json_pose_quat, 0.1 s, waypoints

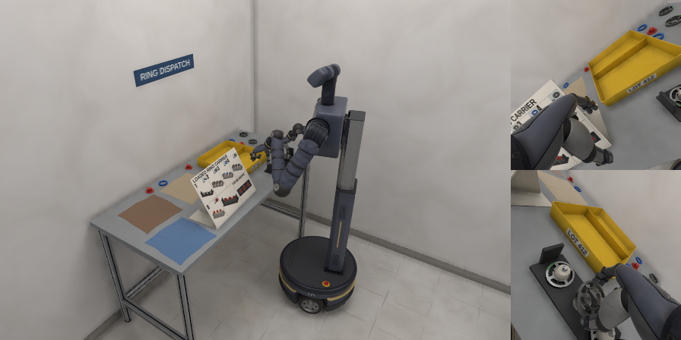R 347 -241 81, 0 0 -100, 100 9 0, 64, tips 15 7 125, 24 86 126, 7 86 126, -10 42 56, -22 42 51. L 401 59 184, 0 0 -100, -98 18 0, 82, tips 15 2 125, 23 -95 126, 6 -96 126, -10 -41 66, -22 -40 59. Base. Camera -130 1869 1246, 26 -82 -51, -95 -30 0
{"right": {"position": [0.347, -0.241, 0.081], "rotation": [0.002, -0.675, -0.738, 0.000], "gripper": 0.064, "thumb": [0.015, 0.007, 0.125], "index": [0.024, 0.086, 0.126], "middle": [0.007, 0.086, 0.126], "ring": [-0.010, 0.042, 0.056], "little": [-0.022, 0.042, 0.051]}, "left": {"position": [0.401, 0.059, 0.184], "rotation": [0.001, -0.640, 0.768, -0.001], "gripper": 0.082, "thumb": [0.015, 0.002, 0.125], "index": [0.023, -0.095, 0.126], "middle": [0.006, -0.096, 0.126], "ring": [-0.010, -0.041, 0.066], "little": [-0.022, -0.040, 0.059]}, "base": [0.000, 0.000, 0.000]}

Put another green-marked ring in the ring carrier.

{"right": {"position": [0.347, -0.240, 0.076], "rotation": [0.002, -0.675, -0.737, -0.002], "gripper": 0.050, "thumb": [0.016, 0.024, 0.124], "index": [0.023, 0.079, 0.126], "middle": [0.007, 0.077, 0.125], "ring": [-0.010, 0.041, 0.057]}, "left": {"gripper": 0.083, "thumb": [0.014, 0.002, 0.125], "middle": [0.006, -0.096, 0.125], "little": [-0.021, -0.040, 0.060]}}
